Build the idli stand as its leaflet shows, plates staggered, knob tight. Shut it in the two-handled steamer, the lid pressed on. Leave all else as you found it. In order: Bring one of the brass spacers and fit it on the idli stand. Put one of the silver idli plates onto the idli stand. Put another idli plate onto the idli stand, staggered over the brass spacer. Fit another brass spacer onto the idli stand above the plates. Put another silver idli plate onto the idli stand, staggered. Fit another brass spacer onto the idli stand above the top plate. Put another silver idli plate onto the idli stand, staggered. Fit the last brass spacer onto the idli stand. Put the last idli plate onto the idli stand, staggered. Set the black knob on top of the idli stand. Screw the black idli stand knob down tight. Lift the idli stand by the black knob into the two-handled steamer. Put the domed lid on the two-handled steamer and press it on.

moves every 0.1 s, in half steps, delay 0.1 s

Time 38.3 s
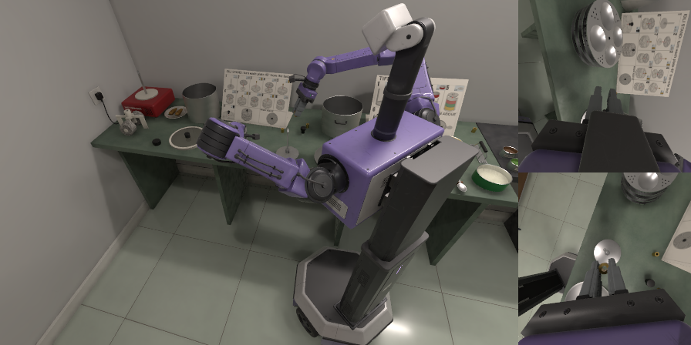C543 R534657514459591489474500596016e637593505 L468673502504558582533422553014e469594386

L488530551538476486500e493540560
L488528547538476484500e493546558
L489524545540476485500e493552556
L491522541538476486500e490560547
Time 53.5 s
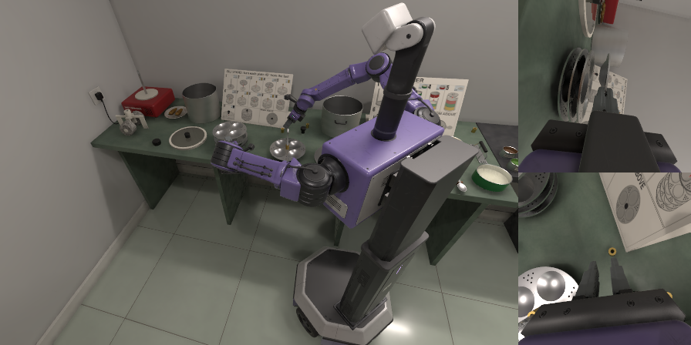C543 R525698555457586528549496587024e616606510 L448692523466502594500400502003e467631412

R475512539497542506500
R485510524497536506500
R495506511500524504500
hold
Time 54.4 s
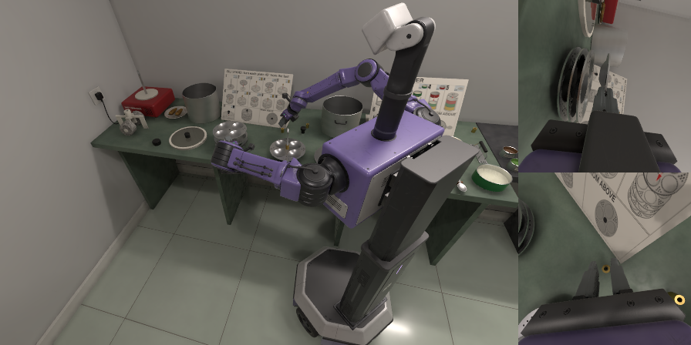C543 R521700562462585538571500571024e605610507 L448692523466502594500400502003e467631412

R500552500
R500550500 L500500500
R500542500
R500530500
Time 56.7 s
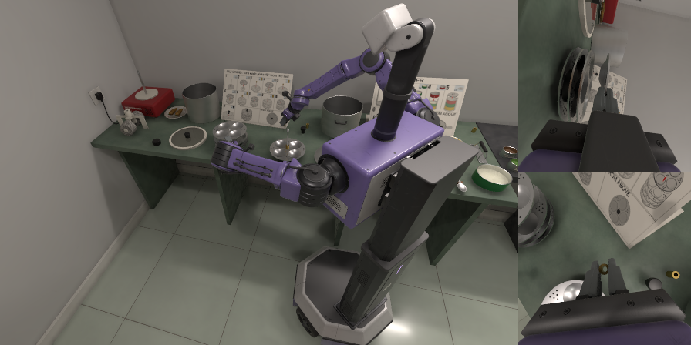C543 R522688547464585539570496571017e604595500 L448692523466502594500400502003e467631412

R506408396e527418441
R508406398498500500500e533424441
R510406400e539432444
R509406402496500502500e545440447
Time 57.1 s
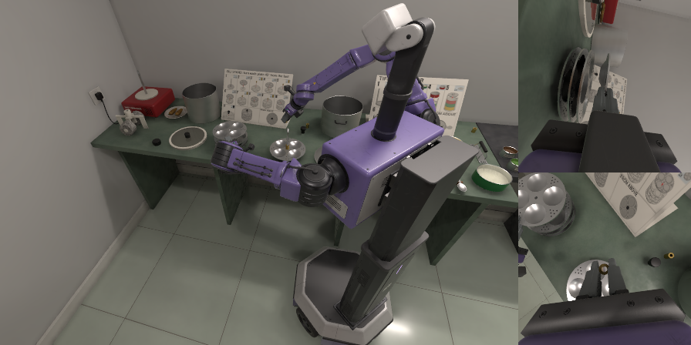C543 R523675531465585540570496571017e608580489 L448692523466502594500400502003e467631412

R507412410496500504500
R505424424495500505500
R502450450
hold
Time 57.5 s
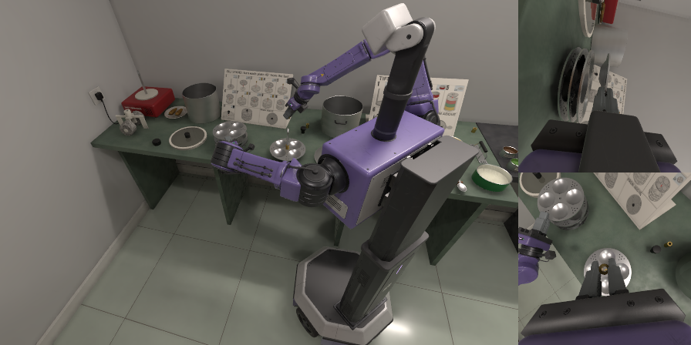C543 R524658515463585538570499571017e616571481 L448692523466502594500400501003e467631412

hold
hold
hold
L515468496502512500500
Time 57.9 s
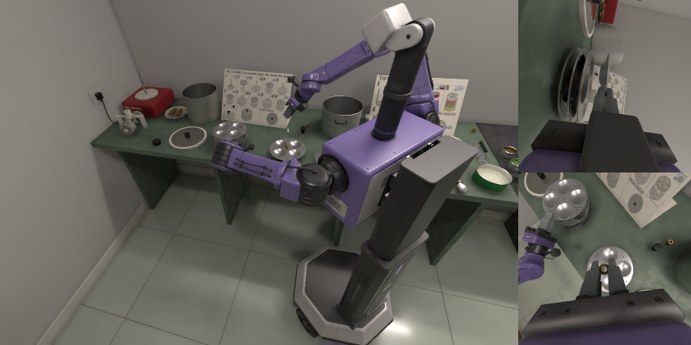C543 R524657513462585538570500571017e618570480 L448692523466502594500400502003e467631412

L533440490502524500500
L563426477502536500500
L587434462502540500500
L607448448502542500500
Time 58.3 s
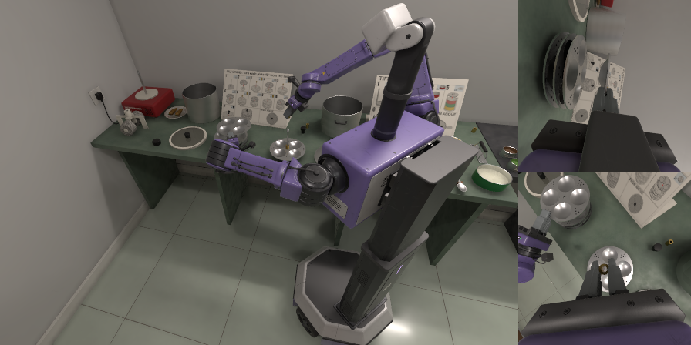C543 R524657513462585537570500571017e618570480 L454683521479501598500400501003e464625408

L614458441502542500500
L617456443502544498500
L617448449502546498500
L617442461502548500500
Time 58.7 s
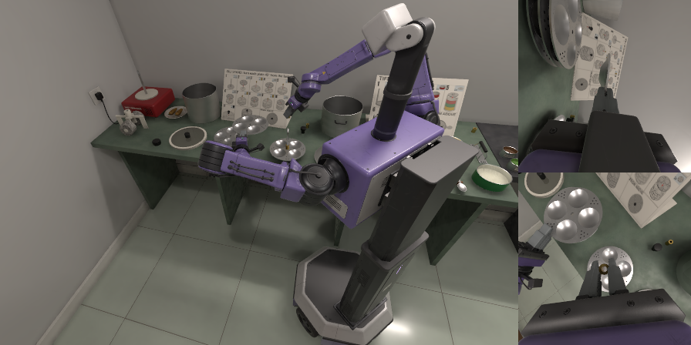C543 R524657513462585537570500571017e618570480 L473676511504501600500400501003e461618397

L621446468502548500500e500470470
L624460472502548500500
L626480471502546498500
L618500470502542500500
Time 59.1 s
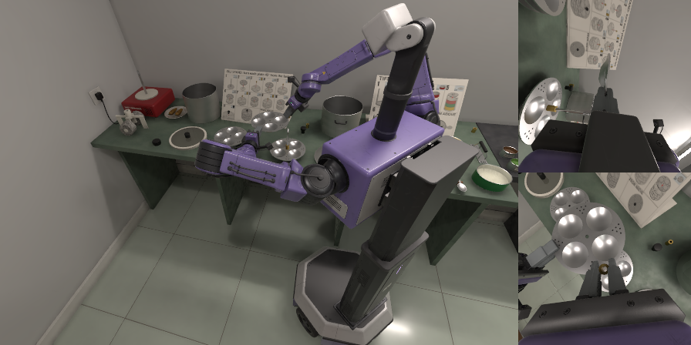C543 R524657513462585538570500571017e618570480 L494667506531501595500400501003e461613391

L600516470502534500500
L565516477502522500500
hold
hold
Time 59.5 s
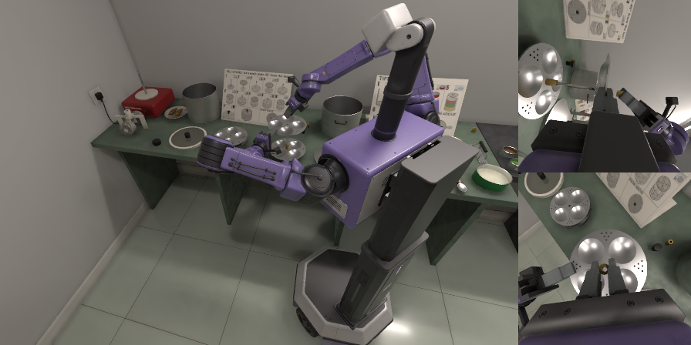C543 R524657513462585538570500571017e618570480 L509669501548500588500400500003e462612395

L502498498500502498500
L500498500
hold
hold
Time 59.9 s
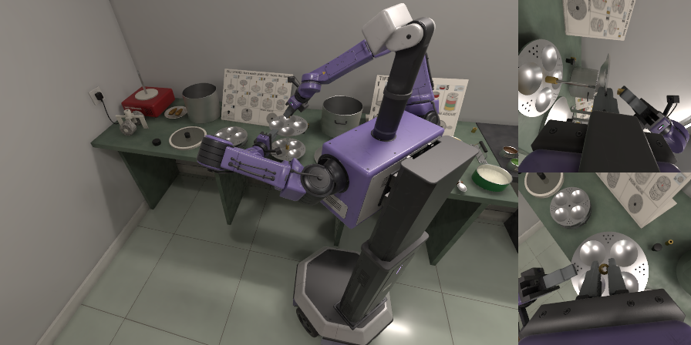C543 R524657513462585538570500571017e618570480 L510669501549500587500400500003e462612395

L500508500
L498516498
L498522498
L498520498
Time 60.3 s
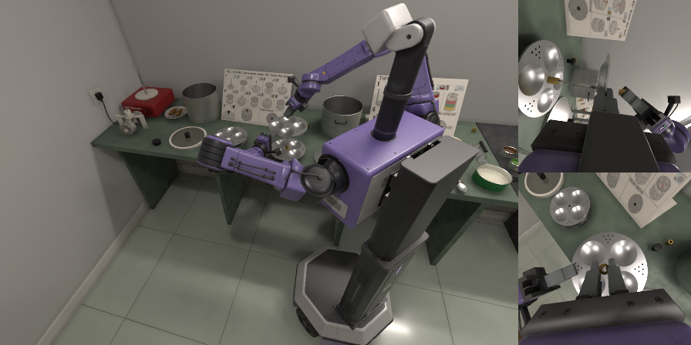C543 R524657513462585538570500571017e618570480 L509671501549500587500400500003e462613396

L500516500
L500512500
L500512500
L500512500
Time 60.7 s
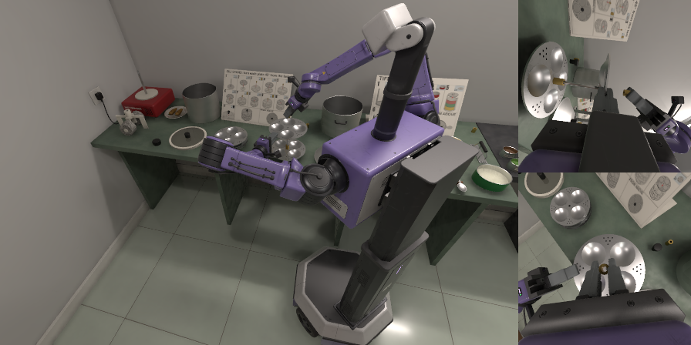C543 R524657513462585538570500571017e618570480 L509674501549500587500400500003e462615397

L500508500
hold
hold
hold
L500526498e497522506
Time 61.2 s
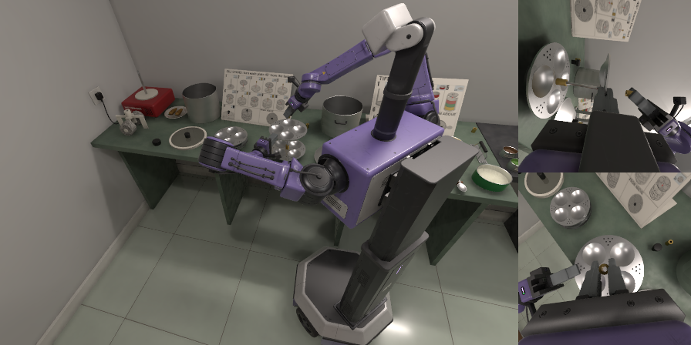C543 R524657513462585538570500571017e618570480 L509675501549500587500400500003e462616398

R500504500 L500554500e498540518
R500526500 L500578500e501552528
R500552502 L500584500e504556533
R500570502 L502584498e505558529
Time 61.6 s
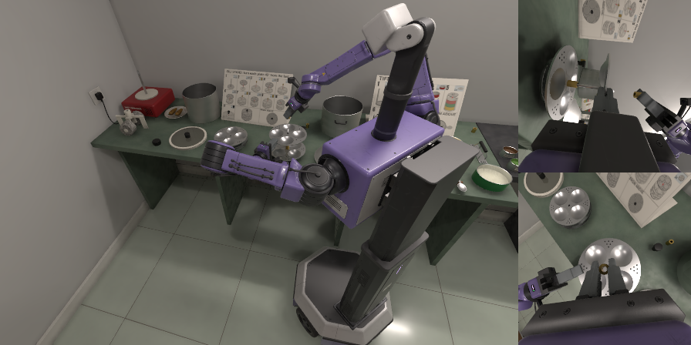C543 R524659513462585538570500571017e617570480 L509684501550500587500400500003e462621400

R500568502 L502578498
R500554500 L502560500
R502540498 L500542500
R502526498 L500520500
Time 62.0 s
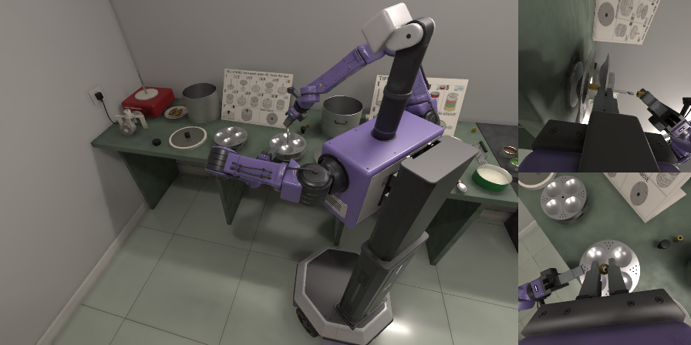C543 R524670513462585538570500571017e611572480 L509697501550500587500400500003e463630405

R502520500 L500508498500500500510
hold
hold
hold
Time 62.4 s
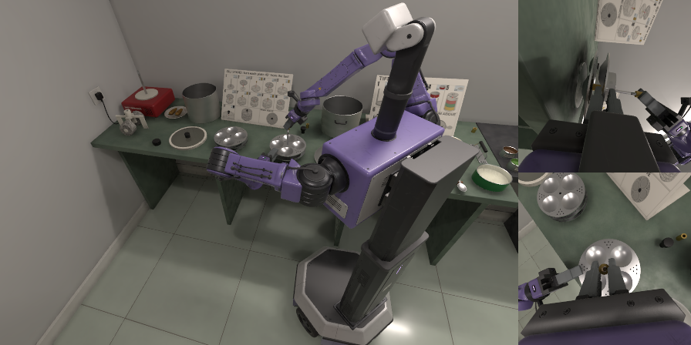C543 R524673513462585538570500571017e608573480 L509699501550500587500400500013e464632406

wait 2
L498500498
L488500480
L476496461500498500513
L461480451500490500500
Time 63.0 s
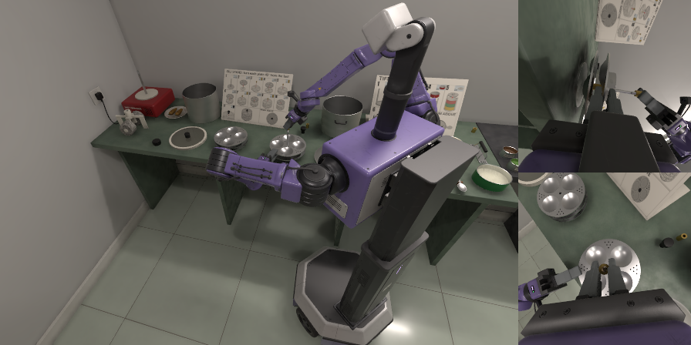C543 R524673513462585537570500571017e608573480 L508699499549500587500400500013e463632406

L450464460500480500500
L437458491500468500500
L427462526498460500500e489490458
L417466557498454498500
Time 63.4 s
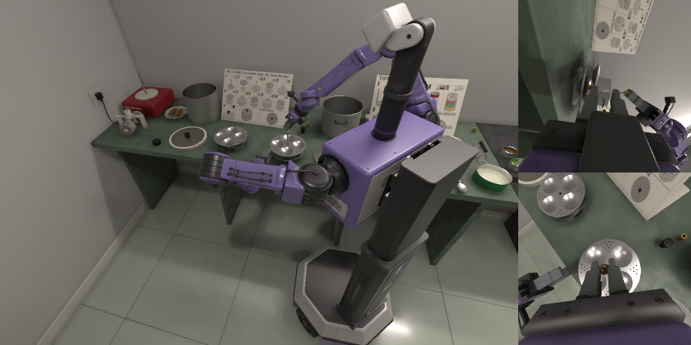C543 R524673513462585538570500571017e608573480 L499694494538500593500400500026e460628396

L408466576498452500500
L402464581500452500500
L398460581500452500500
L395468574498450500500
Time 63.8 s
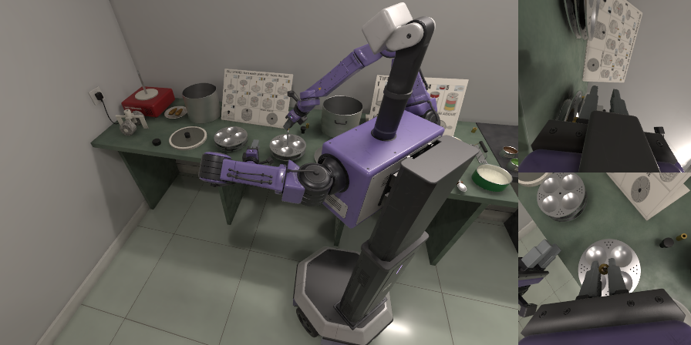C543 R524673513462585538570500571017e608573480 L483688506511500599499400501026e460627395

L396480566498450500500
L411500552498452502500
L433514540498458502500
L461516524498472502500
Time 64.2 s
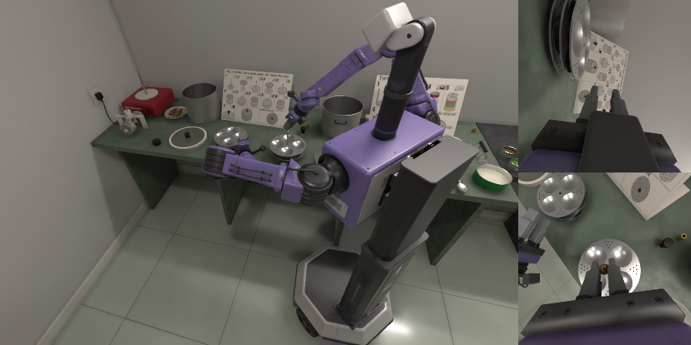C543 R524673513462585538570500571017e608573480 L467685517483501599499400501026e462626402

L482510512500484500500
hold
hold
hold
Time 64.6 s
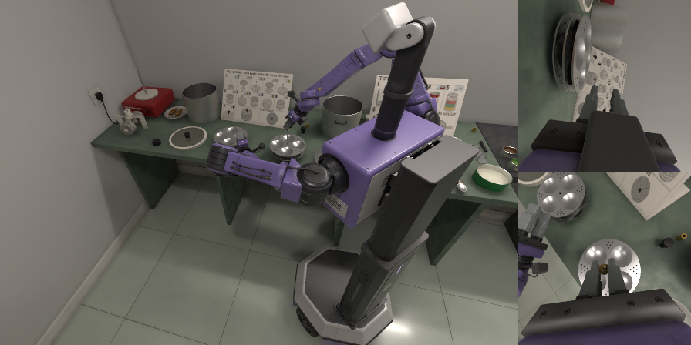C543 R524673513462585538570500571017e608573480 L463686519474502596499400501026e464628406

R500526500 L500526502
R500552500 L500552504
R500576498 L500566504
R500584500e438526481 L499560506
